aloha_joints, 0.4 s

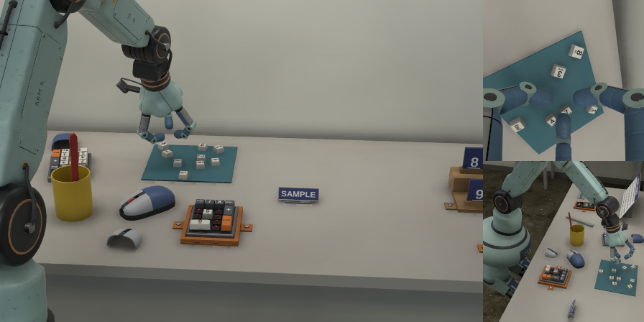R joints 15 20 98 7 30 31, 554 -143 865, 35 -8 -93, 60 -75 29, 25, tips 0 -21 133, 17 10 133, -18 10 132. Torso joints 145. Base. Camera -994 -470 1592, 89 10 -45, 11 -99 0
[0.255, 0.354, 1.713, 0.115, 0.516, 0.534, 0.18, 0.000, -0.021, 0.133, 0.017, 0.010, 0.133, -0.018, 0.010, 0.132, 0.145, 0.000, 0.000, 0.000]

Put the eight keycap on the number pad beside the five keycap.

[0.193, 0.701, 1.118, 0.051, 1.081, 0.482, 0.18, 0.000, -0.021, 0.134, 0.018, 0.011, 0.133, -0.018, 0.010, 0.132, 0.145, 0.000, 0.000, 0.000]
